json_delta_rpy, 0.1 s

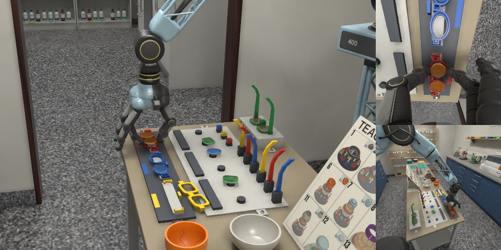R 816 -204 35, 0 1 -100, 96 -28 0, 37, tips 0 -32 176, 30 96 176, 0 29 177, -30 95 177. Base. Camera 1350 908 630, -47 -78 -41, -86 50 3

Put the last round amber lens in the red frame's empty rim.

{"arm": {"position": {"x": 7.8, "y": -2.0, "z": 1.3}, "grip": 0.27}}
